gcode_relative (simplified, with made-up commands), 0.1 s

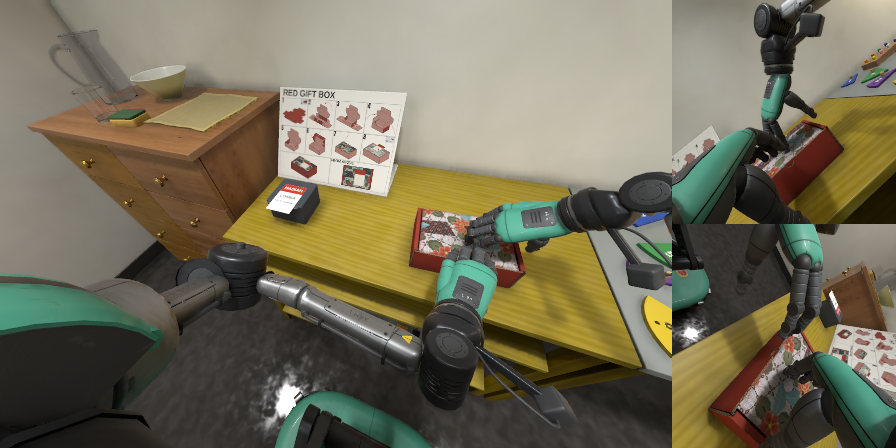R 552 -157 810, 35 -5 -94, -15 98 -11, 93, tips 15 -7 124, 20 100 126, 4 101 125, -12 101 121, -28 99 105. L 429 -95 813, 49 -12 -86, -84 18 -51, 87, tips 15 4 125, 21 -99 125, 4 -98 125, -13 -98 121, -28 -99 105. Base. Camera 169 33 1222, 60 30 -74, 37 -92 -8

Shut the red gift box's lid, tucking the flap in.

T1 G91 G1 X0.0 Y0.0 Z0.0 A0.0 B0.0 C0.0 S94.5
T1 M100 (index) -0.1 0.4 -1.1
T2 G91 G1 X-0.8 Y1.8 Z0.4 A0.0 B0.0 C0.0 S87.3
